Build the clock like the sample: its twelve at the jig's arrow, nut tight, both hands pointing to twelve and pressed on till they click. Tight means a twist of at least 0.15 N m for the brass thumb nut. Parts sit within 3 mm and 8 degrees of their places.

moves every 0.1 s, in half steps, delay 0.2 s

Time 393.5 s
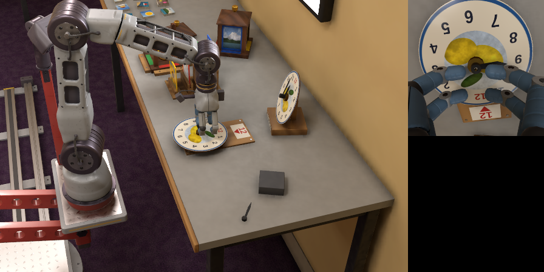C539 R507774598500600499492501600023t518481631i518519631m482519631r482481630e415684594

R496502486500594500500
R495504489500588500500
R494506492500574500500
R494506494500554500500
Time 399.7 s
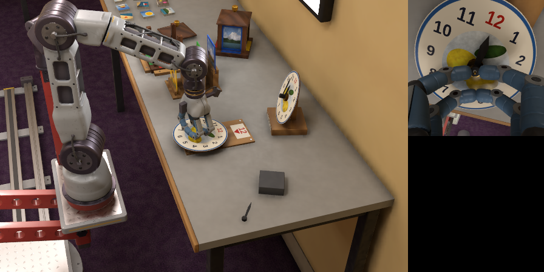C539 R499776595501600501562500422008t518488629i518511629m482506630r482494630e408684594

R500498500
hold
hold
Rt500507497i500488493m500490494r500510494
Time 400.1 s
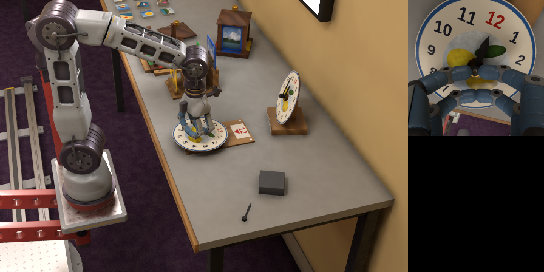C539 R499775595500600500563500422007t518488630i518511630m482506630r482494630e408684594

Rt500503499i500495498m500496498r500504498
Rt500499500i500500499m500500501r500500501
Ri500501500m500501500r500499500
Rt500498500
Ri500501500m500501499r500499499
Rt500497500i500503500m500502500r500497500
Rt500494500i500507500m500508500r500492500
Rt500492500i500509500m500512500r500488500
Rt500495500i500506500m500511500
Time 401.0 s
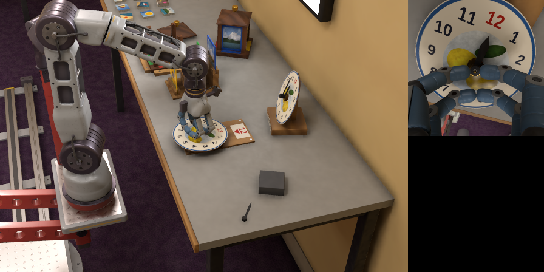C539 R499775595500600500563500422013t518485630i518514630m482508630r482491630e408684594

Rt500499500
hold
hold
R500496500
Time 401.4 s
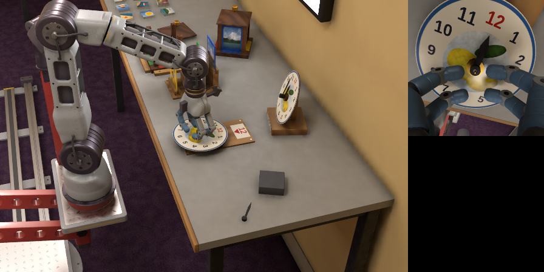C539 R499775595500600500563500422026t518479631i518521630m482520630r482480630e408684594

R500492500
R501484494
R505478485500498500500
R513480465500496500500
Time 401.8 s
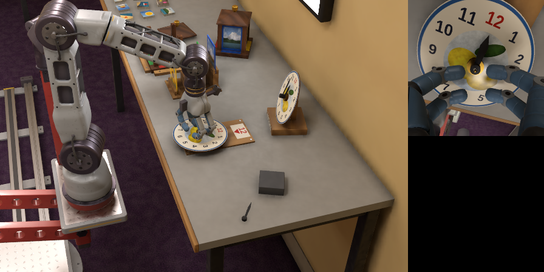C539 R499774595500600500563500422025t518479631i518521630m482520630r482480630e407684594

R521484445500494500500
R532490421500492500500
R538496405498492501500
R541500396498492501500
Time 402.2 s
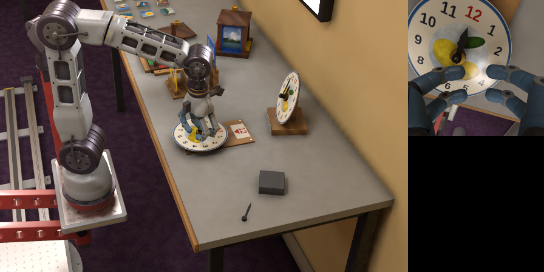C539 R503770584500600501566500425025t518479631i518521630m482520630r482480630e411684594

R542500393498490501500
R543500390498490501500
R543502390499490498500
R542506393499490498500
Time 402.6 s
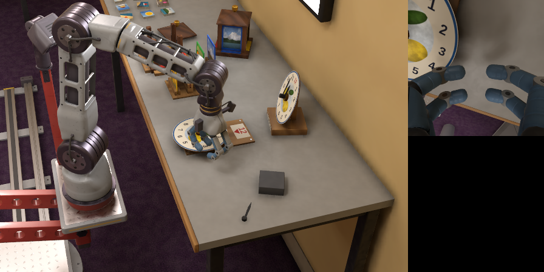C539 R512770561499600501571501429025t518479631i518521630m482520630r482480630e424685590

R540510394497490499500
R540518394497490499500
R541524396497490499500
R543528398498490501500
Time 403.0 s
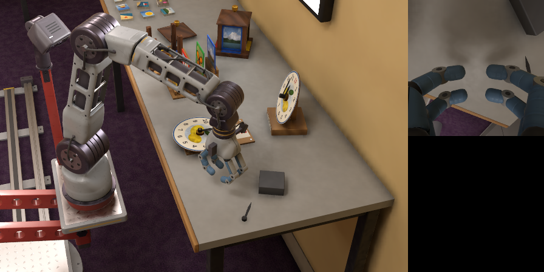C539 R520772538500600500576500435025t518479631i518521630m482520630r482480630e438689580

R540528401500490500500
R533528416499492498500
R525526436499494498500
R517520460
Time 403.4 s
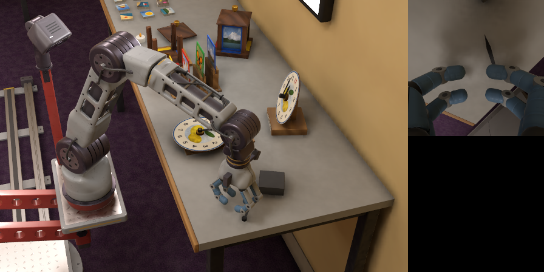C539 R528778517500600501580501440025t518479631i518521630m482520630r482480630e451696568

R507514478
R503506493
hold
hold
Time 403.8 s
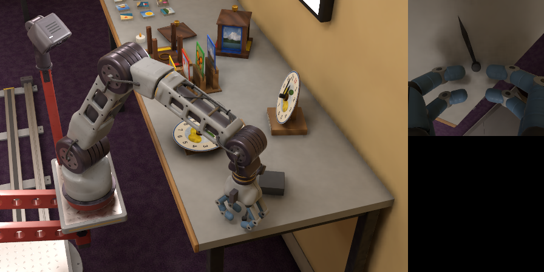C539 R531781511500600500581500441025t518479631i518521630m482520630r482480630e454698564

R500500500
hold
R500504500498498501500
R500508500
R500512500
R500512500
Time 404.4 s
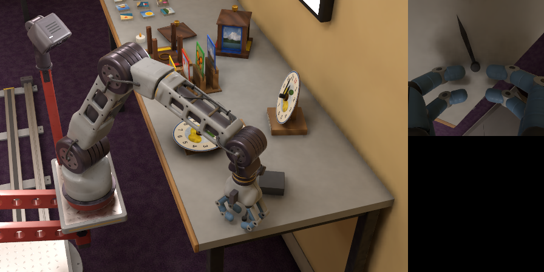C539 R531782511500600500582500442025t518479631i518521630m482520630r482480630e455698564

R500510500
R500508500
R498508501
R498506501
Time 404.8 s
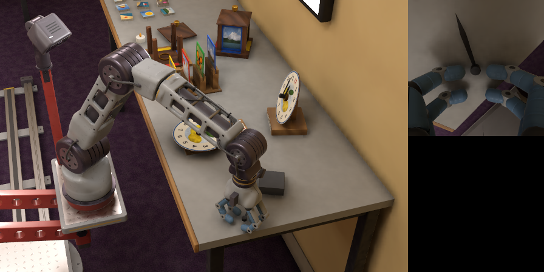C539 R531784511499600499582500442025t518479631i518521630m482520630r482480630e455699564

R500504500
R500504500
R500506500
R500500500
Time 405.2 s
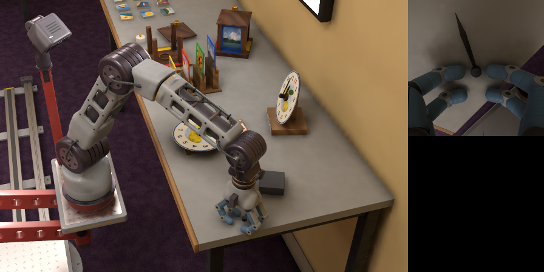C539 R531785511500600499582500442025t518480630i518521630m482520630r482480630e455699564

Ri500500501
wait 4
Rt500502500i500498500m500499500r500501500
Rt500505500i500495500m500495500r500504500
R500502500
Rt500504500i500495500m500495500r500504500
Ri500495500m500495500r500504500
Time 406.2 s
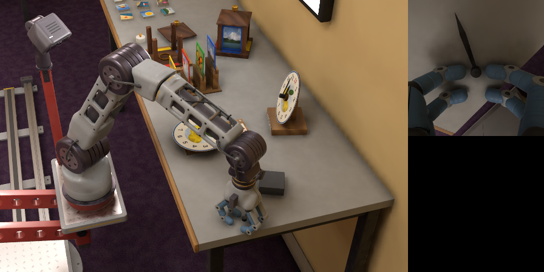C539 R531785511500600499582500442019t518483630i518518630m482518630r482482630e455699564

R500502500t500502500i500495500m500495500r500504500
Rt500503500i500495500m500495500r500504500
Rt500498500i500501500m500495500r500504500
Ri500501500m500495500r500504500
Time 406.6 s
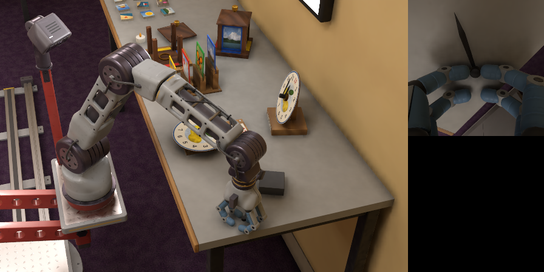C539 R531785511500600500582500442012t518485630i518513630m482513630r482486630e455699564

Rm500495500r500504500
Rm500496500r500504500
R500502500r500504500
Rr500505500
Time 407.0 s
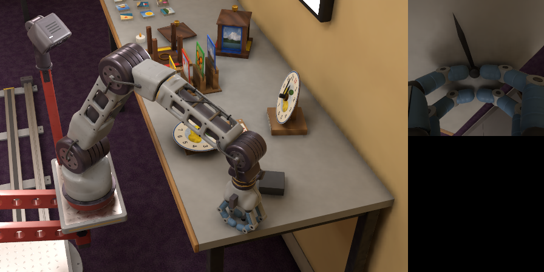C539 R531785511500600500582500442013t518484630i518513630m482506630r482491630e455699564

Rt500505499i500495498m500495497r500504497
Rt500509497i500490495m500490494r500509494
Rt500511495i500486492m500485490r500513491
hold
Rt500507497i500488494m500488493r500512494
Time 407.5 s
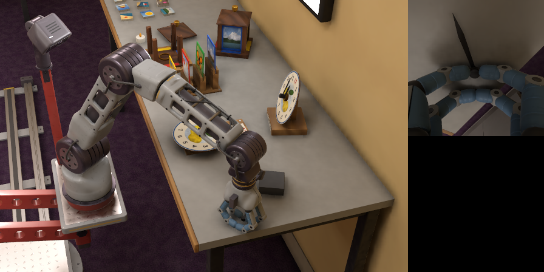C539 R530786511499600499582500442009t518487630i518511629m482505630r482493630e455699564

Rt500506497i500489495m500489494r500510494
R500502500t500507496i500488494m500488493r500512493
Rt500508496i500487493m500486492r500513492
Rt500509495i500486492m500486491
hold
Rr500514491
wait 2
R500498500
R499494503
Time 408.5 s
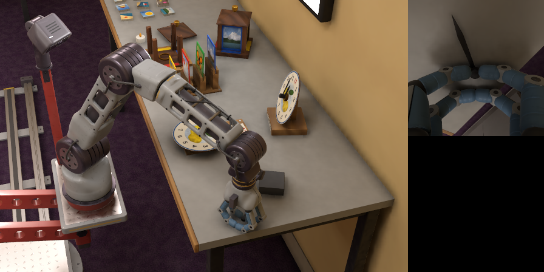C539 R530786511500600499582500442008t518487630i518511630m482505630r482493630e455699564

R494482516500506500500t500507496i500488494m500488492r500512493
R488472532500512500500t500504498i500492496m500492495r500508496
R480462554500518500500i500494497m500493496r500506496
R474458573500524500500r500506497
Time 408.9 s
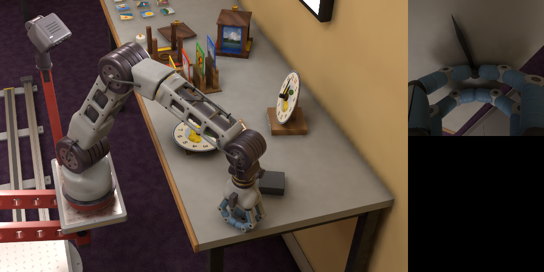C539 R530783514499600499580500440008t518487630i518511630m482505630r482493630e453697566

R467452589500528500500t500504498
R465454595502532499500
R464460601502532499500
R462468602501532502500t500505498i500492496m500492496r500508496
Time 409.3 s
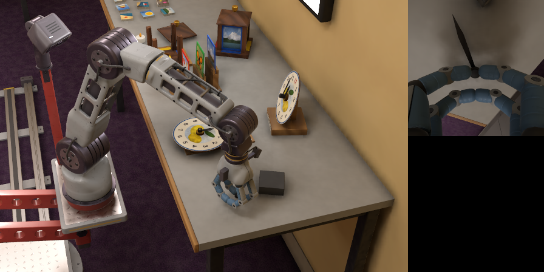C539 R524774530500600499568500426008t518487630i518511630m482504630r482493630e441690577

R461478605501532502500t500504498i500493496m500493496r500507496
R461488605500534500500t500505497i500491496m500491495r500509495
R462496606502534499500t500504498i500493497m500493496r500507496
R461500607502532499500t500505497i500491496m500491495r500509495
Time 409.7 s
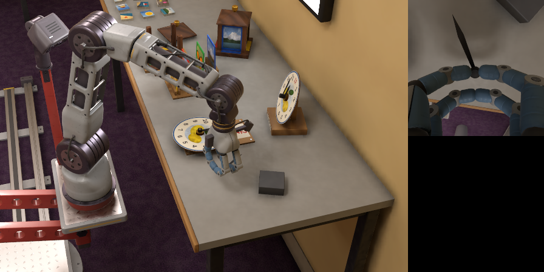C539 R516768552500600499548500412008t518487630i518511630m482504630r482493630e428686588

R461502607501532502500t500506496i500490494m500490493r500510494
R461500607501534502500t500507496i500489493m500489493r500511493
R461502607503534501500t500508495i500487492m500487491r500513492
R461502605502532499500t500509495i500486492m500486491r500514491
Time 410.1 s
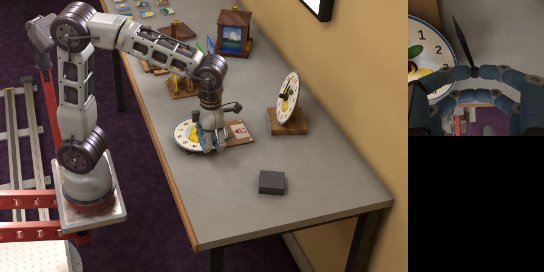C539 R508768575499600499525499403008t518487630i518511630m482504630r482493630e416684593

R467504591502528499500
R472504574503522501500
R483504550503516501500
R490504528501510502500
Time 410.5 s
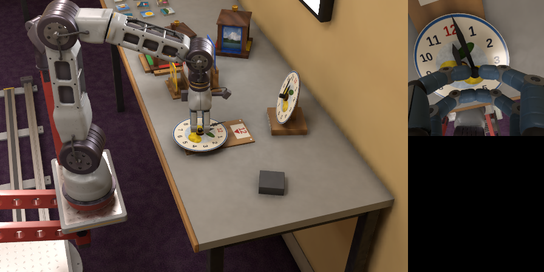C539 R500768596500600499504499400008t518487630i518511630m482504630r482493630e407684594

R496504512
hold
R500500500
hold
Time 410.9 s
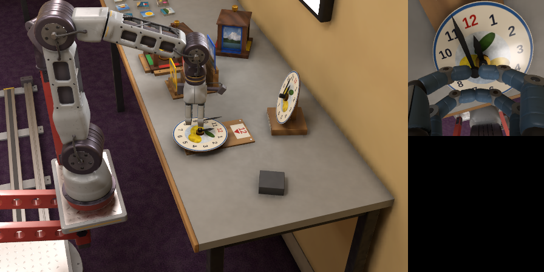C539 R498769601499600500498500400008t518487630i518511630m482504630r482493630e407684594

hold
R499502496502502499500
R500504493
R501504490499502498500
R499506488
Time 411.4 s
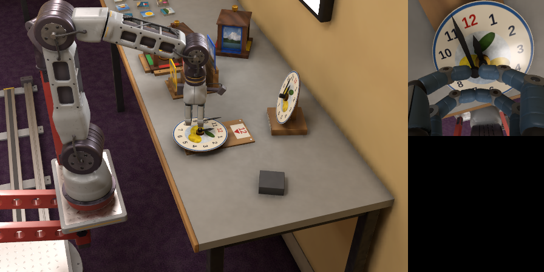C539 R498769601500600501497501400008t518487630i518511630m482504630r482493630e406684594

R498508489
R499508491
R499508496
R501508497
